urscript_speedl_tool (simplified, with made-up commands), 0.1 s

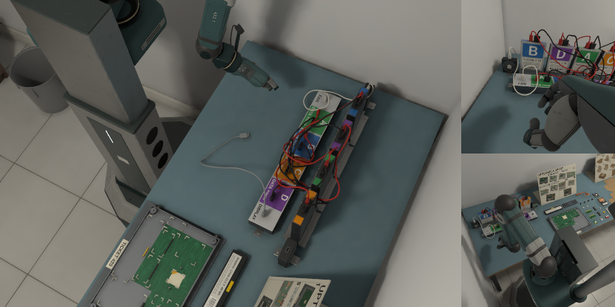R 19 1343 918, 41 85 34, 63 1 -77, 13, tips 17 27 106, 17 67 108, 6 43 74. Base. Camera 1431, -7 89 45, 100 7 0

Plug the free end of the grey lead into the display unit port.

speedl(in_tool([-0.192, 0.092, -0.051, -0.31, -0.01, 0.46]), a=5)
rq_move(220)
set_thumb([0.000, 0.000, 0.000])
set_index([0.000, 0.000, 0.000])
set_middle([0.000, 0.000, 0.000])
set_base([0.000, 0.000, 0.00])
